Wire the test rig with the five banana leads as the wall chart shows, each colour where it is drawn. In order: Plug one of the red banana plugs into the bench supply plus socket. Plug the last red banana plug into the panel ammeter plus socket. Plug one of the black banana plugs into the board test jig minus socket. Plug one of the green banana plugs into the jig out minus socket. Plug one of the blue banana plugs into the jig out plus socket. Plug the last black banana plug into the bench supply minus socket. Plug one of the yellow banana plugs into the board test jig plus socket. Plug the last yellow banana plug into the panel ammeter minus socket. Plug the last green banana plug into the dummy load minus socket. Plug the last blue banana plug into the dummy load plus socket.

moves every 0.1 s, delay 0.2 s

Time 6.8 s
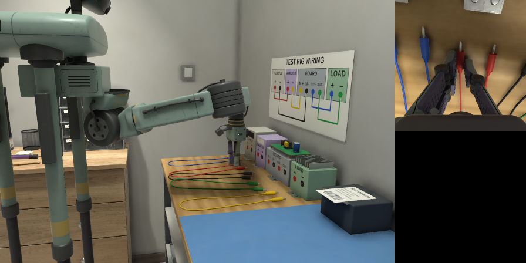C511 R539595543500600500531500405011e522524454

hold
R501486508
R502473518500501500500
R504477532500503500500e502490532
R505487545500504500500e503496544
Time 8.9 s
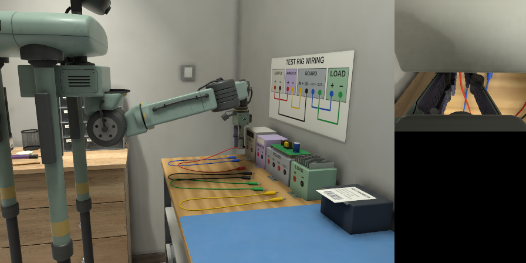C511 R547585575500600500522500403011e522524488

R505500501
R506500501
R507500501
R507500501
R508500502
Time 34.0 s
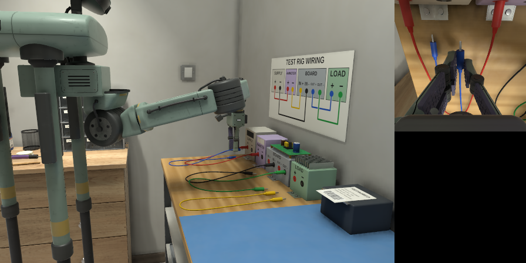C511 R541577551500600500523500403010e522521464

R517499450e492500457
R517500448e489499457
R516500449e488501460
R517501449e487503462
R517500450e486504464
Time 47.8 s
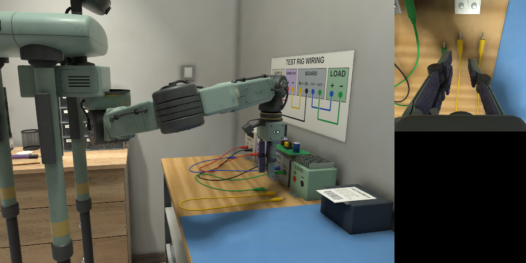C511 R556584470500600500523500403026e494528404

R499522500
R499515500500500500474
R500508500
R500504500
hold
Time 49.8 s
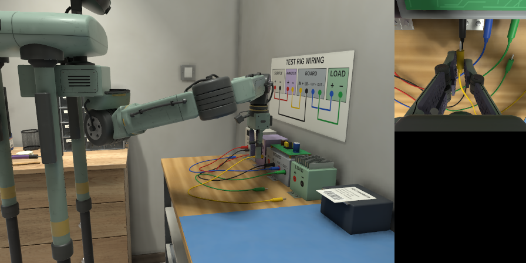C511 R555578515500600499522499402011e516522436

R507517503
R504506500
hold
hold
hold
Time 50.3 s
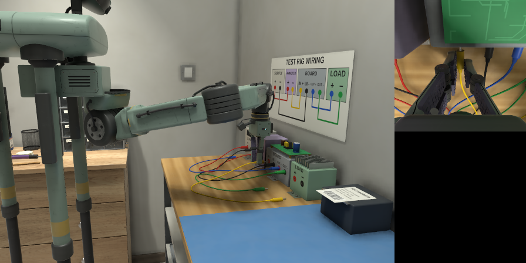C511 R558585521500600500522500402011e518526440

R501500500
R503499501
R505500501
R505500501
R505500501
R505500501
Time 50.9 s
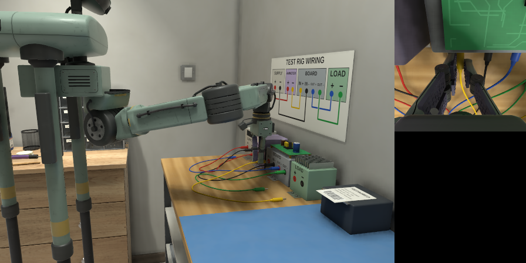C511 R560585521500600500522500402011e519526441

R505500501
R506500501
R507500501
R507500501
R508500502
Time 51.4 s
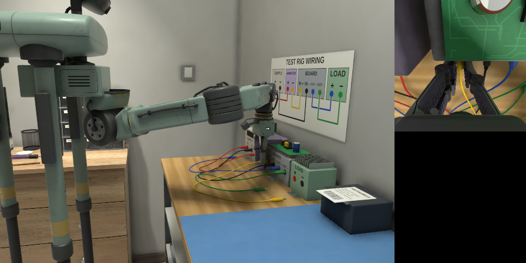C511 R561585522499600499522500403011e519526442

R509500502
R509500502
hold
hold
R503500501
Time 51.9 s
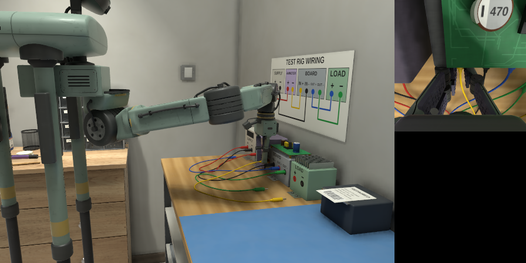C511 R562585522498600499522499403011e520527444

R501500500501500498515
R500500500
hold
hold
hold
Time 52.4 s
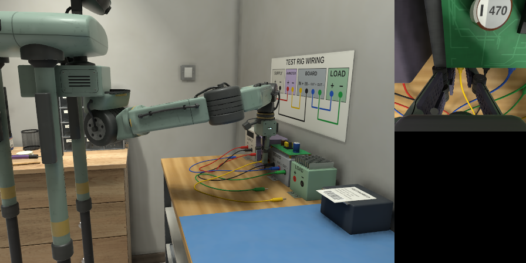C511 R563585522500600500522500403026e520527443

hold
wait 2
R495486495e496489496
R490473488
R491477474
R495490460
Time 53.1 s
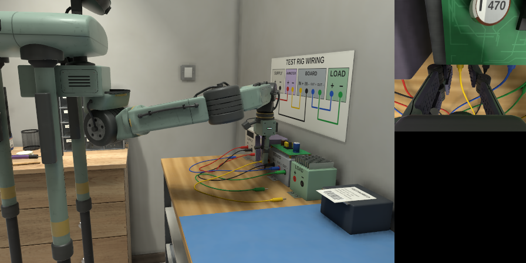C511 R561579520500600500522500403026e518523440

R499499453e482499464
R499501453e481500466
R499501452e480502467
R499501452e478502468
R499500453e478501471
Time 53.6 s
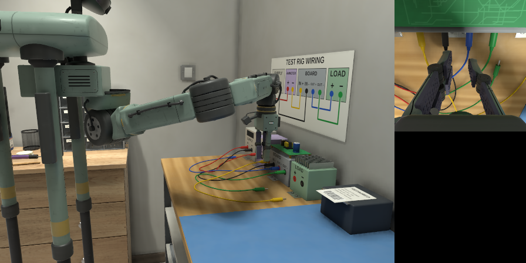C511 R559577496500600500522500403026e508523421

R499500452e477502472
R499500452e477503474
R499500452e476502476
R499500454
R499501456
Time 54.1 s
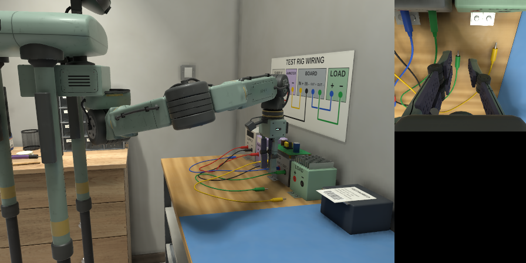C511 R559577473500600500523500403026e496524406

R499501472
R500500490
R500500500499499500500
R500500501
hold
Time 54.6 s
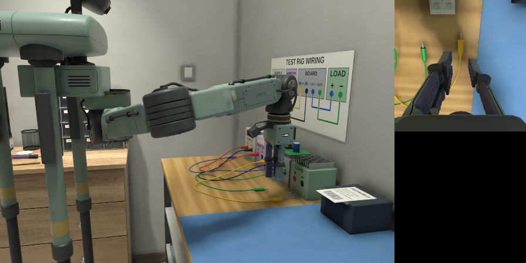C511 R559577458500600500523500403026e490526400

R500502500
R501515500500501500500
R501530499e500512497
R500534499e500513497
R499529500e500513497
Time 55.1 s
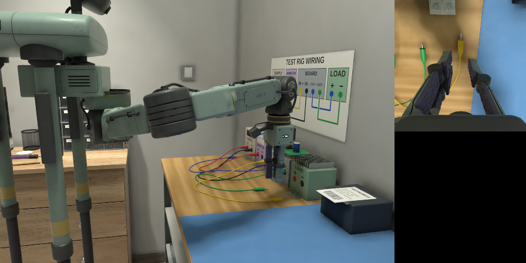C511 R559581458500600500522500403026e490529400

R499521500
R500515500500500500474
R501509500
R500504500
hold
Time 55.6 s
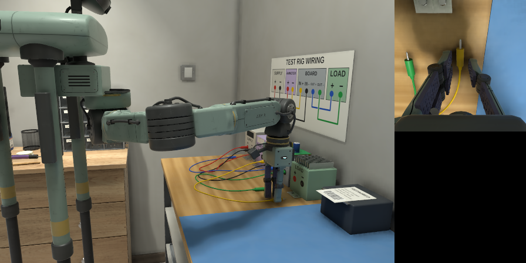C511 R559594458500600500522500403023e490534399

R500500500
hold
hold
hold
hold
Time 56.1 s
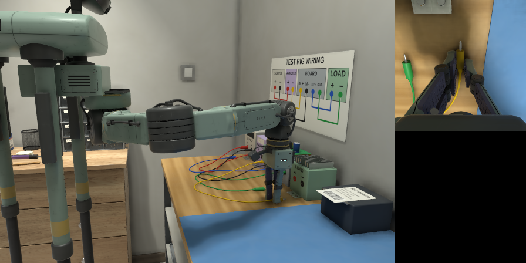C511 R559595458500600500522500403011e490534399

R500482500
R500465501e499481503
R499458506e501477506
R498463515e505481509
R497476530e513487514
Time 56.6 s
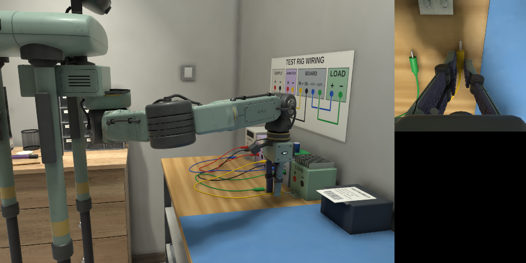C511 R559583459500600500522500403011e490528400

R496489543e519490519
R496498550e523493523
R496500550e523496524
R495500551e524496527
R495500550e523497528
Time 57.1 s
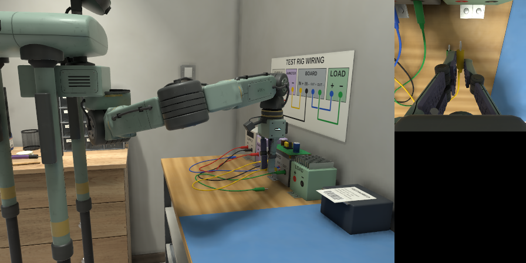C511 R557576478500600499522499403011e500522411

R495501552e523498530
R495501552e522498532
R495500551e520498533
R495499550e519498536
R495500550e517498537
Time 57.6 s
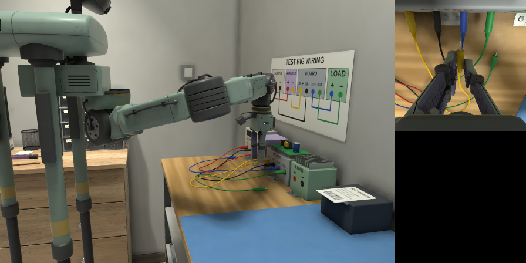C511 R554576506500600499522499403011e512521429

R496501550e516499538
R498505545e514502536
R500510539e512506532
R505519525e509511522
R509522510e505511509
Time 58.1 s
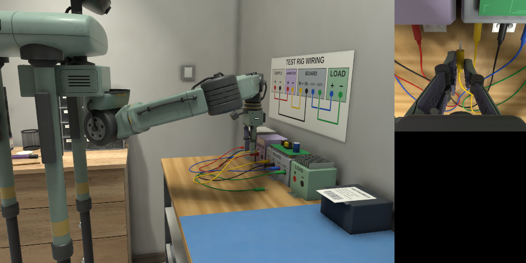C511 R551579533500600499522499403011e520521449

R508516502
hold
R501500500
hold
hold
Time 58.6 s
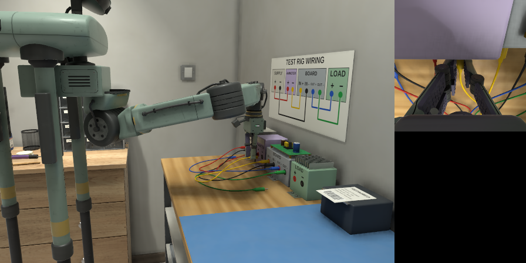C511 R554585536500600500522500403011e522525452

R501500499
R502500500
R504500500
R505500501
R505500501
R505500501
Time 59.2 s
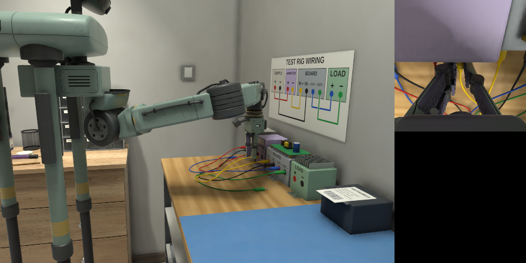C511 R556585536500600500523500403011e522525453

R505500501
R506500501
R506500501
R506500501
R507500501
